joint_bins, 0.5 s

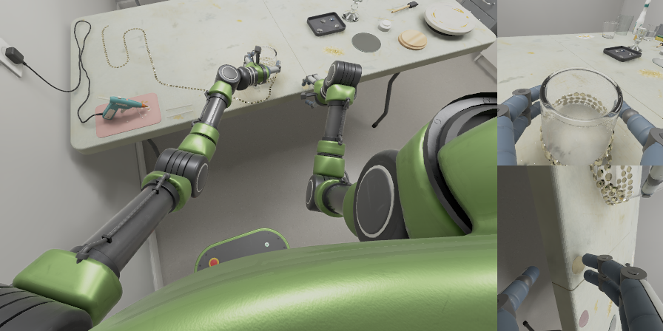R joints 28 14 103 7 -103 -26, 622 -434 11, 82 0 -57, 57 0 82, 56, tips 0 -62 146, 12 11 146, -12 11 146. L joints -32 44 44 70 -46 26, 745 -298 69, 77 -54 -34, -58 -82 0, 86, tips 0 52 145, 12 -50 146, -12 -53 146. Torso joints 432. Camera 91 -21 674, 39 -13 -91, -31 -95 0

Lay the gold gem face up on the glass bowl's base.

128 127 125 128 132 128 114 128 128 128 128 128 128 128 128 128 128 128 128 128 128 128 145 128 128 128 128 128 128 128 128 128 128
